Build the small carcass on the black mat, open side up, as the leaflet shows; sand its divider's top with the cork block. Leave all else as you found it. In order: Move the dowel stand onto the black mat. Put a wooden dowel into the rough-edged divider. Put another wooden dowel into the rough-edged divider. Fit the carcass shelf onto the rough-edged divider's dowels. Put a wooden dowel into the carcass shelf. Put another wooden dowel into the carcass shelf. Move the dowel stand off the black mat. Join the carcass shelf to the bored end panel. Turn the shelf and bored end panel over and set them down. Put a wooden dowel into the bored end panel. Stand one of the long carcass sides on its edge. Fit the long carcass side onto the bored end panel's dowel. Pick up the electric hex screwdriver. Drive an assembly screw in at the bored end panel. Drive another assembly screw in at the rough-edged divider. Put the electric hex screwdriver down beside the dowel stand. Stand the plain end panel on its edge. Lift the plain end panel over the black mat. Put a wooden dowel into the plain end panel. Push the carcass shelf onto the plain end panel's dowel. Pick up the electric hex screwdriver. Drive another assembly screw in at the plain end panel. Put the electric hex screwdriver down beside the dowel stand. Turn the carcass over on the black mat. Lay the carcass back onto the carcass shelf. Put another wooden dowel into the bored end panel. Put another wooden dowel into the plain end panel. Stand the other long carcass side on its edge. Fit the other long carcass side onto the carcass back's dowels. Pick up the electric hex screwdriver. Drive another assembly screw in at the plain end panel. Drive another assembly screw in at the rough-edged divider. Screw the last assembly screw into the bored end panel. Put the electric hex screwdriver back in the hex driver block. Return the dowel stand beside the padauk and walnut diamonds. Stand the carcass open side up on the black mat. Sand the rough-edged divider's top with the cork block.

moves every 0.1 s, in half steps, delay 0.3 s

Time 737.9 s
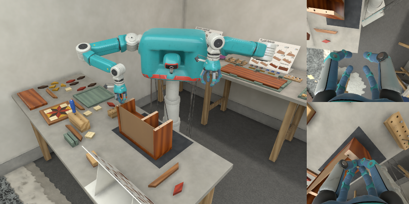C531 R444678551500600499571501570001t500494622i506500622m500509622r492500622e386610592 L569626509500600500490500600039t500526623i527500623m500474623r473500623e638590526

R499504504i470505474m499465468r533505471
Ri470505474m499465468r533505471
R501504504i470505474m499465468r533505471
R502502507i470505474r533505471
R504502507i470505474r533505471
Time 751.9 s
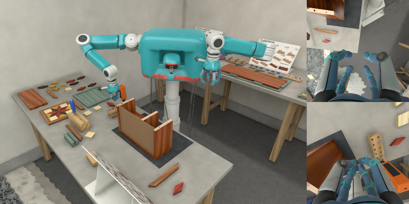C531 R430683570502599511546490588000t500493621i511500623m500506622r496500621e381602611 L569626509500600500490500600039t500526623i527500623m500474623r473500623e638590526

R555442407504536501500t501522484m503468472
R566456406502532501500t501522483m503469472r526500477
R572464405500532500500t501522483m503469472
R574470406500532500500t501522484m503469472r526500478
R574472406499530502500t501522484m503468472
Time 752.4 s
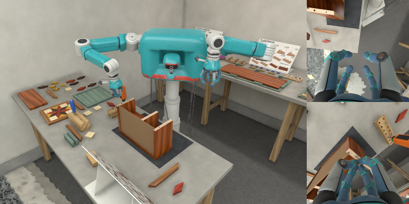C531 R444664544507599515574485565000t500493622i511500623m500506622r496500621e388604586 L569626509500600500490500600039t500526623i527500623m500474623r473500623e638590526

R575472404498530501500t501521484m503468471
R574472406498530499500t501521484m503468471
R574472406498530499500t501522483i464500467m503468471e579488426
R574470406498532499500t501521484i464500468m503468471
R574472408498532501500t501521484m503468471
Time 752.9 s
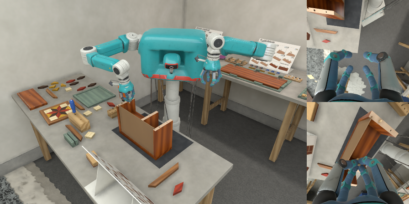C531 R465657518511599513590485541000t500493621i511500623m500507622r496500621e406606561 L569626509500600500490500600039t500526623i527500623m500474623r473500623e638590526

R578484415499534502500t501521484i464500467m503468471
R577498425499540504500t501522484m503468471r526500479
R565512451496552507500t502522484m504469472
R551524478495562511500t502522484m504469472
R545536493496568514500t502522484m504469472
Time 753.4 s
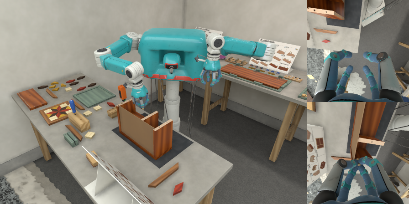C531 R486652493513599509599486509000t500493622i511500623m500506622r496500621e433603544 L569626509500600500490500600039t500526623i527500623m500474623r473500623e638590526

R546544499498570514500t502521484m504468472r525500480e544512491
R547548502499568512500t502521483m504468471e546514491
R545548501499566512500t502522484m504468471e549518494
R534550503497550510500t502522484i463500466m504468471
R520544503498530506500t502521484i464500466m504468471
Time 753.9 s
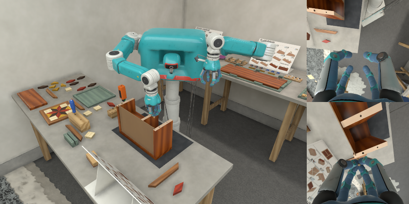C531 R499663489505600501586497449000t500493622i511500623m500506622r496500622e446606541 L569626509500600500490500600039t500526623i527500623m500474623r473500623e638590526

R508526502499514502500t502521484m504468471
R501506502t502521484m504468471r525500480
Rt502521484m504468471
Rt502521484m504468471
R501498502t502521484m504468471
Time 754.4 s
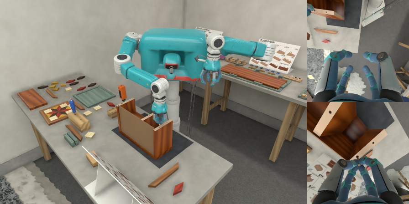C531 R504673489500600500569500428000t500493622i511500623m500507622r496500622e453611540 L569626509500600500490500600039t500526623i527500623m500474623r473500623e638590526

Rt502521484i464500466m504468471
R499500502t502521484m504468471r524500481
R498504501t502521484m504468471
R498508501t502521484m504468471
R499510502t502521484m504468471
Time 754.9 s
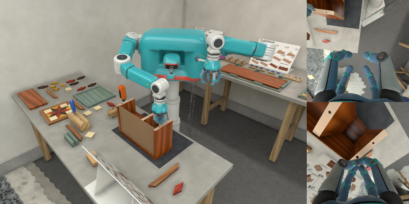C531 R504673489500600500570500428000t500493622i511500623m500507622r496500622e453611540 L569626509500600500490500600039t500526623i527500623m500474623r473500623e638590526

R499510502t502521484m505468471
R499508502t502521484m505468471
R501508502t502521484m505468471
R501510502t502521484m505468471
R503510505t502521484i464500466m505468471r523500482
